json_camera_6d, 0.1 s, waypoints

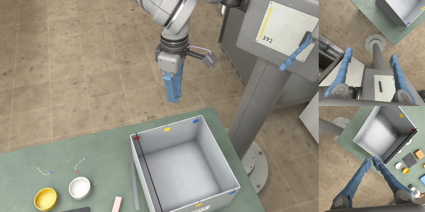R 41 -30 733, 4 68 73, -38 69 -62, 7. L 385 -70 673, -1 60 80, -75 -54 39, 124. Camera 894, 1 -60 -80
{"right": {"position": [0.041, -0.030, 0.733], "rotation": [0.923, 0.256, -0.287, -0.383, 0.686, -0.619], "gripper": 0.007}, "left": {"position": [0.385, -0.070, 0.673], "rotation": [-0.666, 0.592, -0.454, -0.746, -0.537, 0.395], "gripper": 0.124}}

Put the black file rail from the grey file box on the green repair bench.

{"right": {"position": [0.012, 0.035, 0.732], "rotation": [0.740, 0.449, -0.500, -0.671, 0.541, -0.506], "gripper": 0.008}, "left": {"position": [0.385, -0.070, 0.673], "rotation": [-0.666, 0.593, -0.453, -0.746, -0.537, 0.394], "gripper": 0.124}}
